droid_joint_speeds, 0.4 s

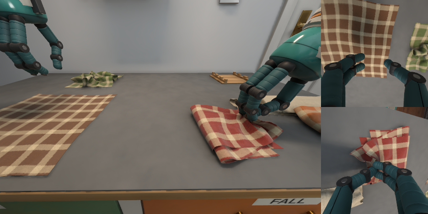R joints 80 87 -66 129 98 -57 -38, 384 -184 209, -3 40 -92, -9 91 40, 0, tips 0 -3 141, 12 5 144, -12 5 144. L joints 101 82 -72 109 -83 87 51, 485 279 283, 0 1 -100, 100 1 0, 40, tips 0 29 145, 12 -28 147, -12 -28 147. Torso joints 405. Base. Head 0 30. Camera 189 0 336, 87 0 -50, 0 -100 0

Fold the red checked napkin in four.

[0.03, -0.02, -0.04, -0.01, -0.14, -0.13, 0.08, 1.00, 0.000, -0.043, 0.023, 0.000, 0.035, 0.016, 0.000, 0.038, 0.016, 0.00, 0.00, 0.00, 0.00, 0.00, 0.00, 0.00, 0.68, 0.000, 0.000, 0.000, 0.000, 0.000, 0.000, 0.000, 0.000, 0.000, 0.000, 0.000, 0.000, 0.000, 0.00, 0.00]
